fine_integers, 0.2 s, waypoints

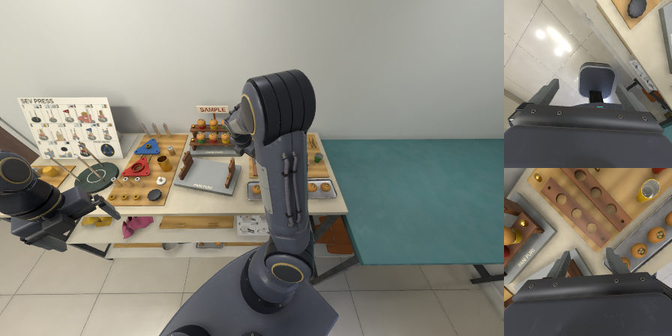R 442 -390 133, 12 -29 -95, -98 -17 -7, 68. L 420 148 250, 0 0 -100, 0 -100 0, 110. Base. Head -41 50. Camera 30 -51 687, 48 -42 -77, -66 -75 0
44171,-39021,13311,22609,-19162,4253,6842,41988,14816,24965,31416,1,-24,11000,0,0,0,-7158,8741

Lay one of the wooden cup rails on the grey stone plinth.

43781,-41414,12553,21288,-21201,3444,7642,42002,14843,24952,31417,1,-12,11000,1,0,-1,-7155,8740
